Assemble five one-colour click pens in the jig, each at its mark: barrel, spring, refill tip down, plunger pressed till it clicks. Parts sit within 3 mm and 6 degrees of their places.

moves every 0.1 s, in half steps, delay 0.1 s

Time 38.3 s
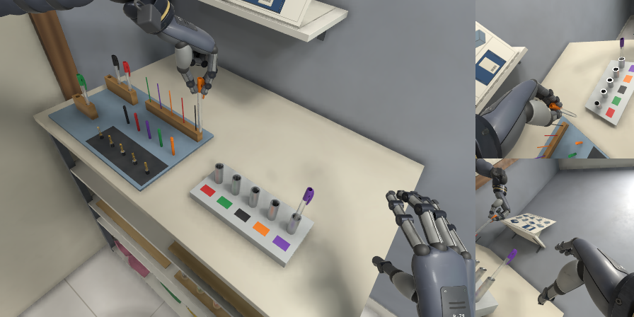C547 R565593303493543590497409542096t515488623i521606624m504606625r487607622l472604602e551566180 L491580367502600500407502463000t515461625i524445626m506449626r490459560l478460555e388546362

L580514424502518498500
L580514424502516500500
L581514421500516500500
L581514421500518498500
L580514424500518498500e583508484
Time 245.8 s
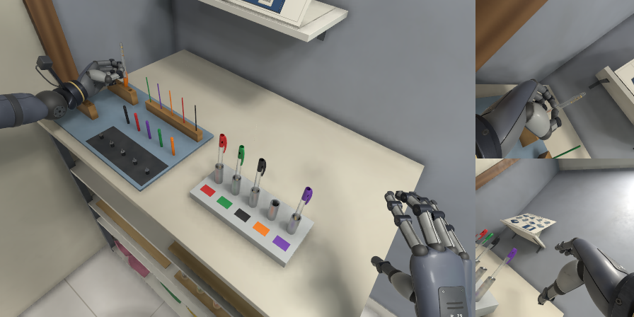C547 R565594303493542590496409542096t515488623i521606624m504606625r487607622l472604602e550567180 L428610436593497537537498407000t517463606i519447607m507455564r490458557l478459552e362582330

L505476503498490502500
L508462503500486502500
L509450505500482502500
L511444504499482504500
L507446505499482504500
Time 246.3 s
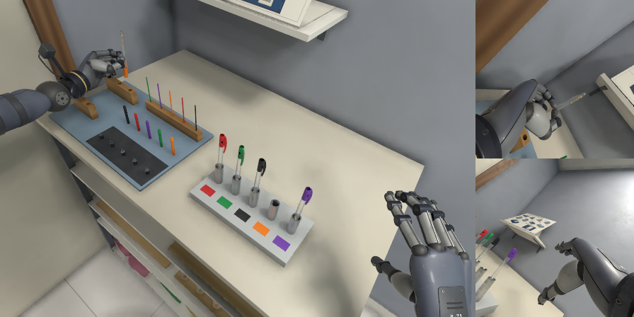C547 R565594303493542590496409542096t515488623i521606624m504606625r487607622l472604602e550567180 L430600437587499549549498413000t517463606i519447607m507455564r490458557l478459552e370593320

L505458503501484504500
L503472504500488502500
L501486504500492500500
hold
L498500500
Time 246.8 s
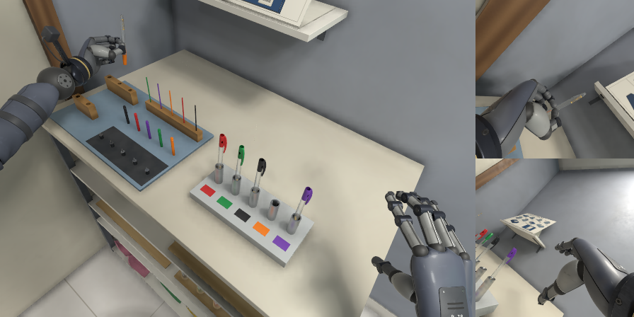C547 R565594303493542590497409542096t515488623i521606624m504606625r487607622l472604602e550567180 L431593438582501557557499418000t517463606i519447607m507455564r490458557l478459552e387600314

L498500500500500500500
L498512498
L495578493
L486636486
L480602489
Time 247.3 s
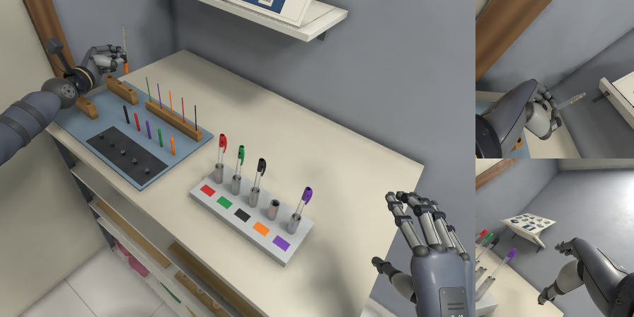C547 R565594303493542590497409542096t515488623i521606624m504606625r487607622l472604602e550567180 L430608437582501557557499418000t517463606i519447607m507455564r490458557l478459552e379598316

L486526498
hold
L504498499
hold
hold
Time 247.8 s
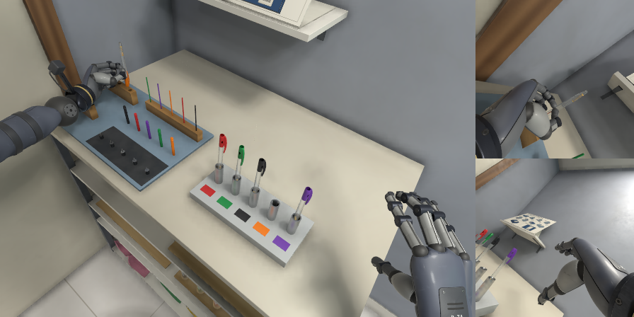C547 R565594303493542590497409542096t515488623i521606624m504606625r487607622l472604602e550567180 L428611437582501557557499418000t517463606i519448607m507455564r490458557l478459552e376597316

hold
hold
hold
hold
L502500500
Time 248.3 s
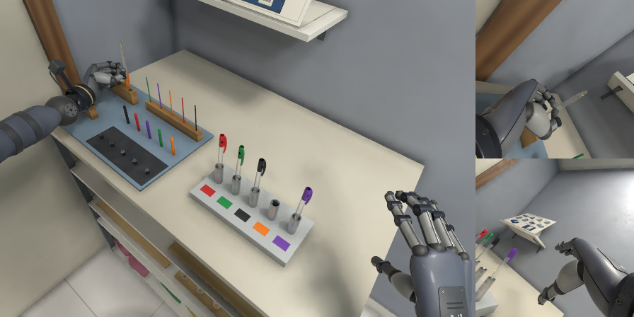C547 R565594303493542590497409542096t515488623i521606624m504606625r487607622l472604602e550567180 L428611437582501557557499418000t517463606i519448607m507455564r490458557l478459552e376597316

L502500500
hold
L500498500
hold
hold
L502492502497500505500
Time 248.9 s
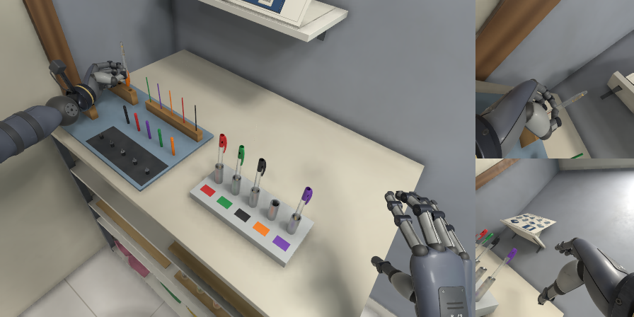C547 R565594303493542590496409542096t515488623i521606624m504606625r487607622l472604602e550567180 L428611437582501557557499418000t517463606i519448607m507455564r490458557l478459552e377597316

L505480503493500509500
L509464505488502516500
L511454504485502524500
L509448507482500529500
L509446507478500531500e575500513
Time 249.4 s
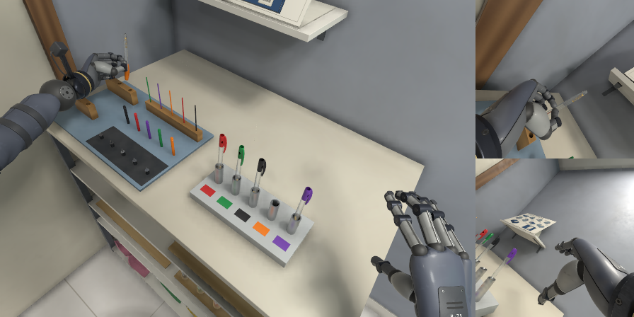C547 R565594303493542590496409542096t515488623i521606624m504606625r487607622l472604602e550567180 L430603438582518555556499417000t517463606i519448607m507455564r490458557l478459552e394602313

L515450504476500532500e542490526
L516456502476500532500
L518468497477500534500
L519478495479500533500
L523486493478500531500
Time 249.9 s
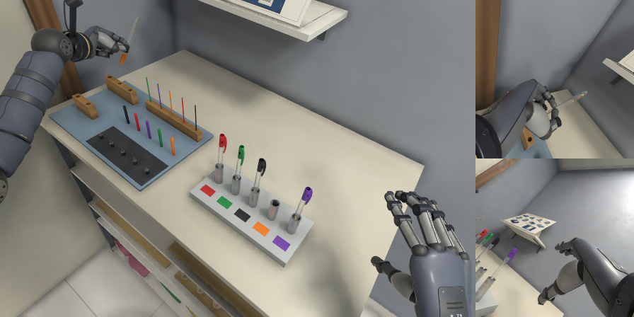C547 R565594303493542590496409542096t515488623i521606624m504606625r487607622l472604602e550567180 L433594438572549549557499418000t517463606i519448607m507455564r490458557l478459552e402599319

L523490491478500531500
L523492491477502534500
L523492491477502534500
L525492490478500531500
L529494488478500531500
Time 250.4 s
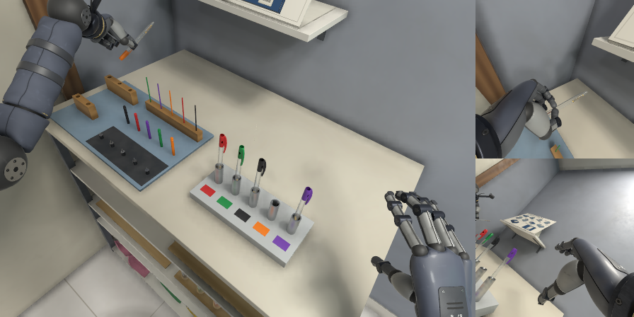C547 R565594303493542590496409542096t515488623i521606624m504606625r487607622l472604602e550567180 L438592435553577536557499418000t517463606i519448607m507455564r490458557l478459552e408593328

L530492485478500531500
L530492485476500532500
L530492485476500532500
L532492483479502533500
L533492479482506531500
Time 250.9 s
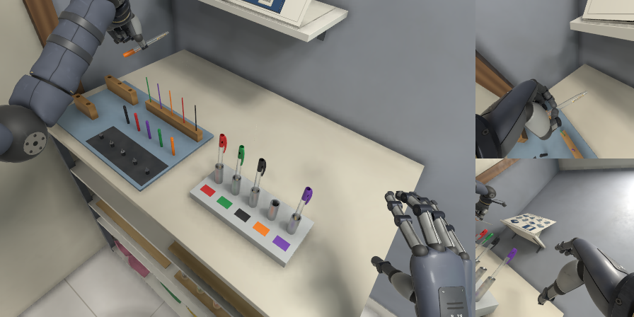C547 R565594303493542590497409542096t515488623i521606624m504606625r487607622l472604602e550567180 L446591430525595517557499418000t517463606i519448607m507455564r490458557l478459552e418583338

L533492477486510528500
L529490476493518523500
L527490476499526520500
L528490470503530518500e489510496
L531488465503532518500
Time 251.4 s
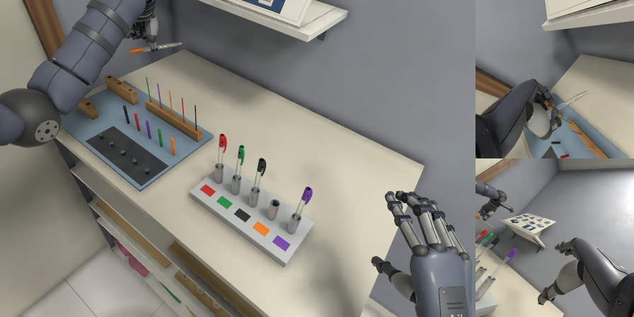C547 R565594303493542590497409542096t515488623i521606624m504606625r487607622l472604602e550567180 L453589424505600508546505411000t517463606i519448607m507455564r490458557l478459552e421580340

L535486463503532518500
L539486460503530518500
L537486460503530518500
L535486461503530518500
L535486461503530518500
